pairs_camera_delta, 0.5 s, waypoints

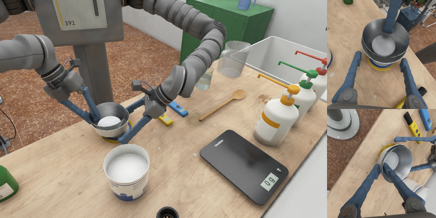R -231 28 664, 39 70 60, 92 -28 -28, 7. L -131 55 689, -73 54 41, -7 -66 75, 124. Camera 529, 4 -75 -66

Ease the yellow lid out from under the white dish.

R: position x=-7 y=-3 z=-3 rotation rx=-0.3 ry=-0.4 rz=+0.0 grip=-7 | L: position x=-32 y=+11 z=+6 rotation rx=+0.0 ry=-0.1 rz=+0.0
